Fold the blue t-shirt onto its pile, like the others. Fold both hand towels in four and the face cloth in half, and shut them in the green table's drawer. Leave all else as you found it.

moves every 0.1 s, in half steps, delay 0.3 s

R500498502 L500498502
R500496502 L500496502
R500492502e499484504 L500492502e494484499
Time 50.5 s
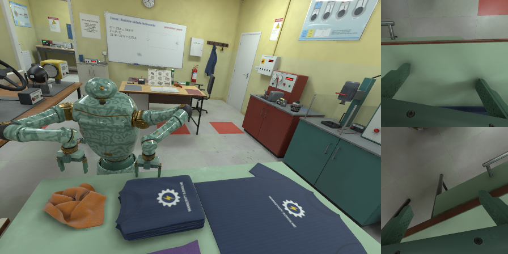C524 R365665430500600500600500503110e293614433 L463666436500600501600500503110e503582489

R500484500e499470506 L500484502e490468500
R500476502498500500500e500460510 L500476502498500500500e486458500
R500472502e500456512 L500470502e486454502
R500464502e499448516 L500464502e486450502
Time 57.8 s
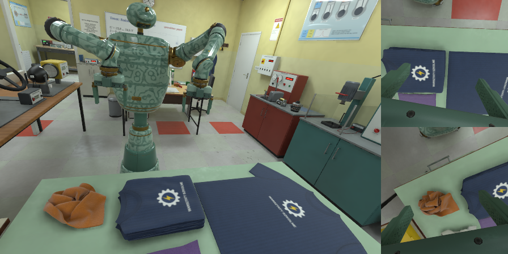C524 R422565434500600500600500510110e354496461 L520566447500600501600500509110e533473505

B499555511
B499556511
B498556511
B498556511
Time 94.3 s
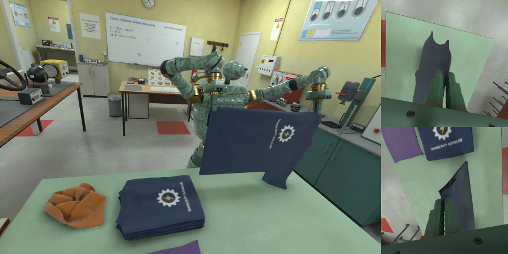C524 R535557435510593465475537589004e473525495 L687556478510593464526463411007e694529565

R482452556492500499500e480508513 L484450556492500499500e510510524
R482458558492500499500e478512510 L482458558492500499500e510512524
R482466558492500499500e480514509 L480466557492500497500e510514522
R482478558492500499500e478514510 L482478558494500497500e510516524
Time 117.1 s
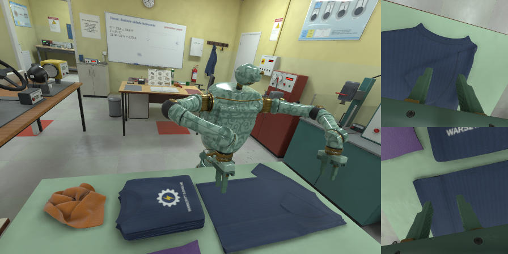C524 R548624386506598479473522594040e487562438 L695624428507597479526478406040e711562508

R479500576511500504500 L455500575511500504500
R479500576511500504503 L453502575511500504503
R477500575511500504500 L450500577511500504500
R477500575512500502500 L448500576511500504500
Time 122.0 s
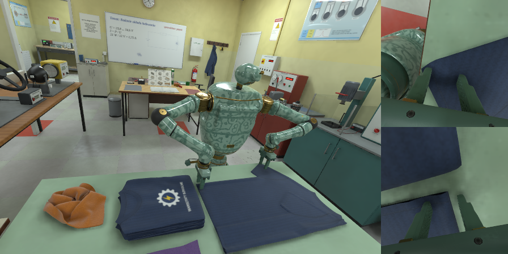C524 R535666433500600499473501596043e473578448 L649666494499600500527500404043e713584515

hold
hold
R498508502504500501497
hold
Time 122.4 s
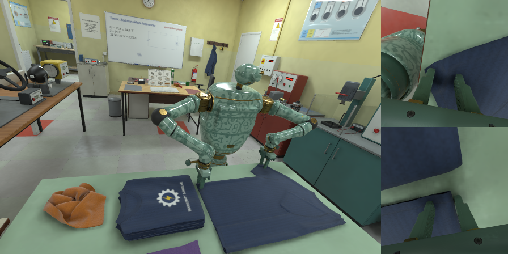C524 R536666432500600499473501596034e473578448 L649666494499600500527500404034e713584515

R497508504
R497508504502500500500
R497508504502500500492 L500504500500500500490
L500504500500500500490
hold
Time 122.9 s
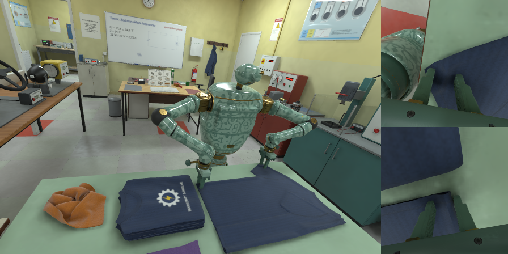C524 R536666432500600499473501596031e473578448 L649666494499600500527500404034e713584515

hold
R497508504504500501490 L500504500500500500491
R497508504504500501490
R497508504502500500503
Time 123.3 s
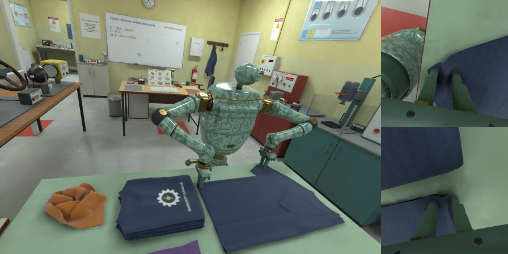C524 R536666432500600498472502596023e473578448 L649666494499600500527500404024e713584515

hold
R497508506502502502492 L502504500500500498492
R497508504504502503491 L502504498500500498493
R497508504504500501500 L500504498500500500504
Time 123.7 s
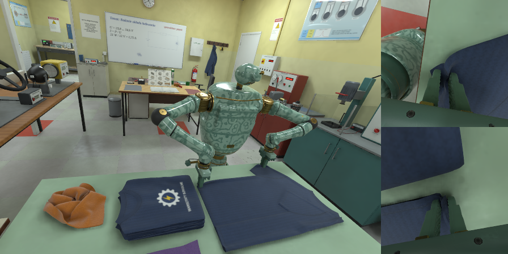C524 R536666432500600499472501596015e473578448 L649666494499600500527500404015e713584515

hold
R497508504502500500495 L500504500500500500495
hold
hold
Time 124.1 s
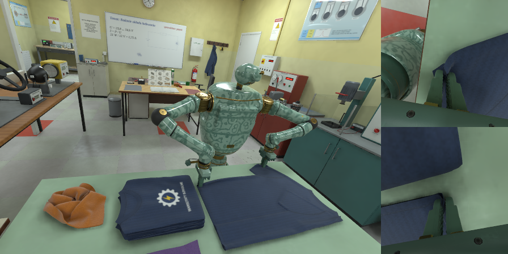C524 R535666432500600499473501596007e473578448 L649666494500600500527500404008e713584515

hold
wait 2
R498502502 L503494496
R498494500 L505480493
R496482497 L507464485
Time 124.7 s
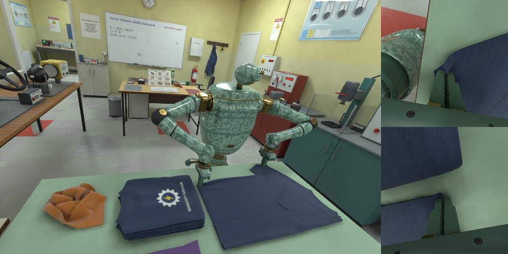C524 R535666432500600499472501596002e473578448 L649666494500600500527500404003e713584515

R497474495 L508454479
R499474494502500500500 L508452475
R501478494504500501500 L509454471
R503482492506500503500 L510456467
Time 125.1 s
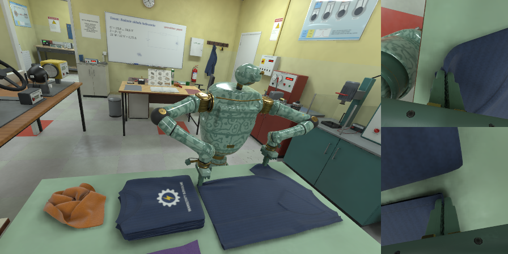C524 R535664432500600500473500596002e473578448 L650660492500600500527500404003e714582516

R503484492506500503500 L510456465
R504484490506500501500 L510458463502498500500
R502486490506500501500 L511460461
R502484490506500501500 L511460461502500500500e496470487
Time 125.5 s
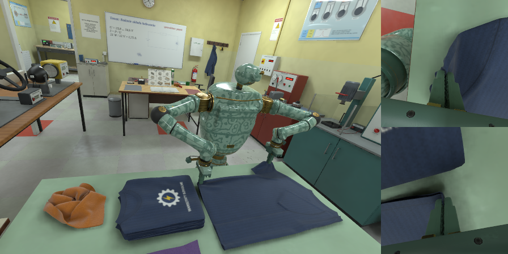C524 R536659430499600503472497596002e473575448 L652650484500600500527500404003e715575516

R504484489506500503500 L510458463
R504484489506500503500 L511458461504500501500
R504486489506500501500 L511460459504500501500
R504486487506500501500 L511464459504500501500
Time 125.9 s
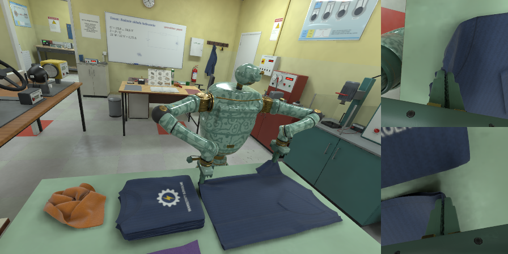C524 R536656428498600507473493596002e474574447 L655642477499600501527501404003e714570514

R505486485508500503500 L511468457504500501500
R505488485508500503500 L513476458506500501500
R505492483508500501500 L514482454
R505492483508500501500e519490485 L514486452504500503500
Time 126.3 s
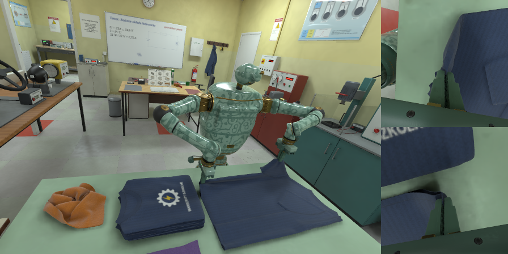C524 R537653425497599511473488595002e476573445 L657634468499600504527504404003e713565511

R505492481508500503500 L513488449506500503500
R506492479508500503500 L515490448506500501500
R506492477510500504500 L515490448506500501500
R506494479510500502500 L515492448506500501500
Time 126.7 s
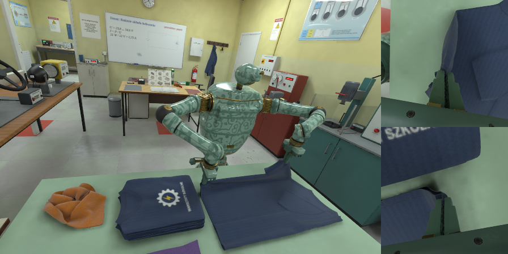C524 R538652421495598517473482595002e480572442 L660630458497600508527509404003e711563507

R508496479508500501500 L515496450506500501500
R505500481508500503500 L514502452504500501500
R505502481508500503500 L512508451504500501500
R505504483508500501500 L512516451504500501500
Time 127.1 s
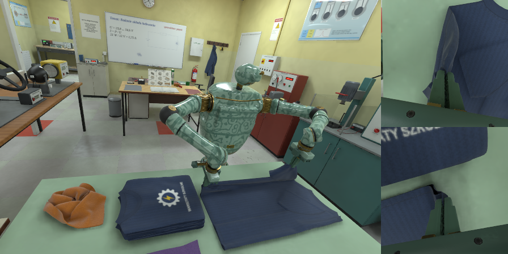C524 R539650417493597524473475593002e485571439 L663628447496599513527514405003e707562499

R507504481506500501500 L512522453504500501500
R505506483506500501500 L514530456502500500500
R505508483508500503500 L514534456502500500500
R505510483508500503500 L513536458504500501500
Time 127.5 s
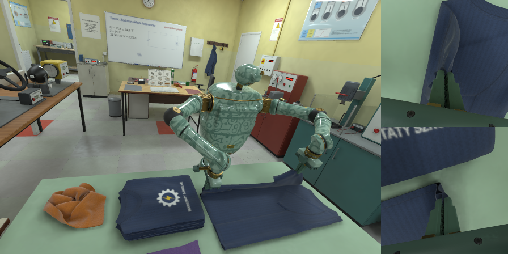C524 R541651412492595529474470592002e491571436 L666631436495598517527518405003e701563492

R505510483508500503500 L511538459
R505510485506500501500 L511538461502500500500
R506510489506500501500 L510538463502500500500
R504512489508500501500 L510540465504500501500
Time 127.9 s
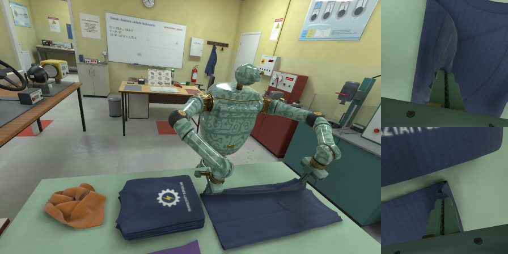C524 R542653408490593534474464590002e497572433 L669638427494598520526521406003e694567484

R502514486508500503500 L510542467504500501500
R502514488508500503500 L510544467504500501500
R504514490506500503500 L509546471504500501500
R503512492504500501500 L506540479
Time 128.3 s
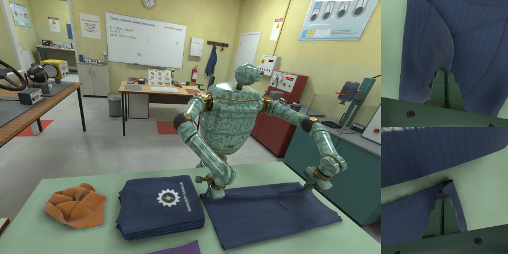C524 R543656405489591539475459588002e503575431 L671646419493597523526524406003e685573477

R501508494504500501500 L502530486e411544475
R500504498
hold
hold
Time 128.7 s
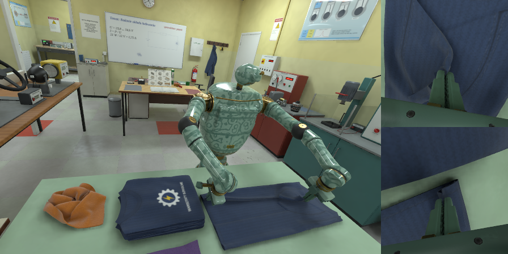C524 R543659403488589543476455586002e509577430 L673655413492596525526526407003e669582470

L500500502
hold
hold
hold
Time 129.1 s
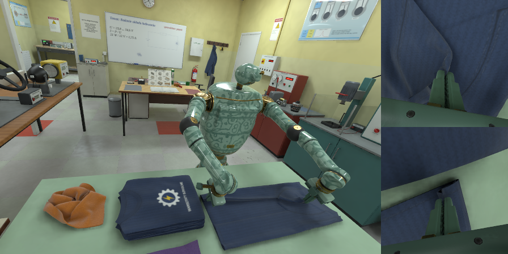C524 R543659403487589544476455586002e510578430 L673656413493597525526526407003e663585468

R500500500 L503502494496500499500
R500502498 L507504485490500496500e512498502
R503506496 L508508477483500495500e539490507
R503508494 L509512473479500494500e550486515
R503510492 L506514475479500494500e538494513
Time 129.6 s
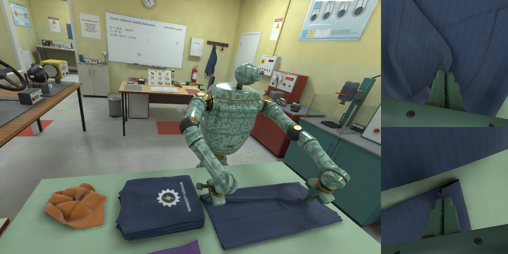C524 R543659402487589544476455586002e510578430 L673656412493597523526524406003e663585468

R501512492 L506518479483500495500
R501510494 L505516485486500498500
R501506496 L502514490490500498500
R500502500
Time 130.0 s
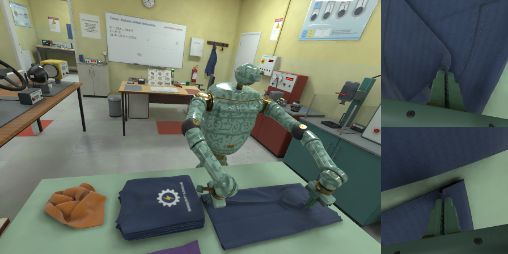C524 R544661401487589544476454586002e513580429 L674659406497600510527510404003e670584470

hold
L500500500
R500500500
hold
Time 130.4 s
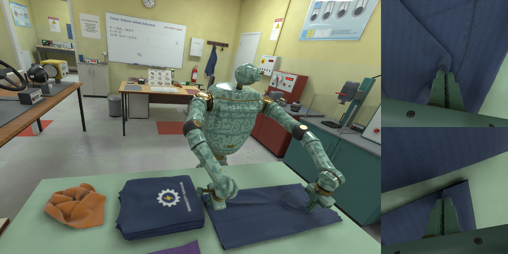C524 R544663400487589544476455586002e514581429 L675662405498600504527504404003e672585471

hold
R500498502500500500525 L500498500498500500524
hold
hold
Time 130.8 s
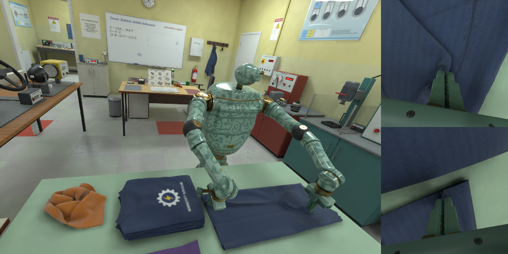C524 R544663400487589544476455586002e515581429 L675662405498600504527505404003e672585471

hold
hold
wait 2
R502500490494500499500 L503500492494500497500
R506500479487500496500 L507498481489500496500
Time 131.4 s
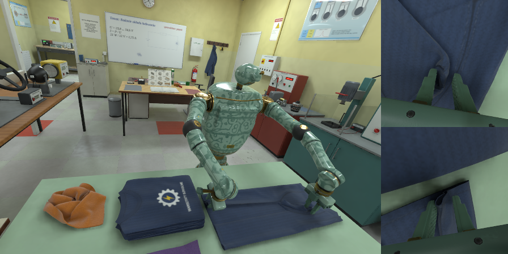C524 R544663400487589544476455586027e514581429 L675662404498600503527504404027e673585472

R510498467477500492500 L509494469481500495500
R511492461469500491500 L510486463477500494500
R511472461467500492500 L510468467479500494500
R510450465471500493504 L508448475485500495504
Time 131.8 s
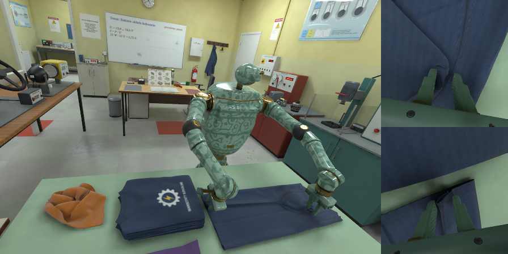C524 R545663397489592538475461588027e514581429 L676662402500600498527498404027e673585472

R506440477479500492500 L508440487490500498500
R500440488485500495504 L508442499498500500504
R497438493489500496500 L509444508
R497436495490500496503 L508444514502500500503
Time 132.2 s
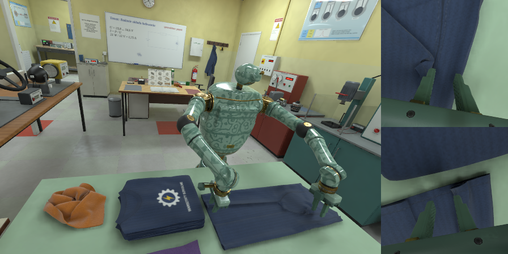C524 R547656389494598517473482595031e507576430 L678654395504599485527484405031e677581473

R494434497492500497500 L511442520
R492432499490500498504 L510442526502500500504
R488430498490500498500 L510442536
R486430498490500498500 L509444542504500503500
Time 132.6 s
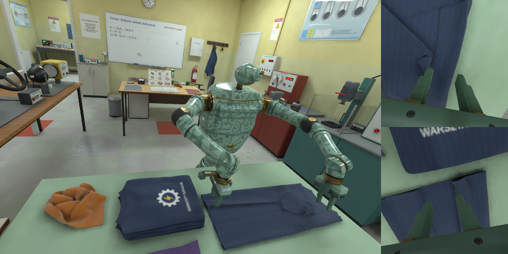C524 R547643387498600509473491596038e500569432 L680642397504599485526484405038e683573475

R486440500494500499500 L509452540
R490456500496500499500 L506466534
R494478499 L503482521
R498492500 L501494506502500500503
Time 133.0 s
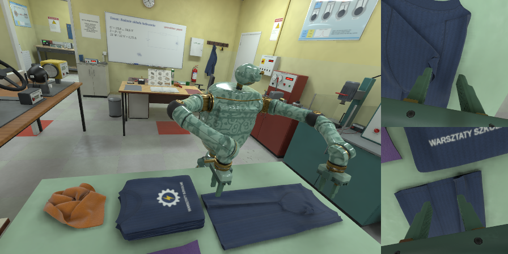C524 R544628387499600501473499596042e494562434 L682630404504599486527486405042e691565482

hold
hold
L500498502
hold
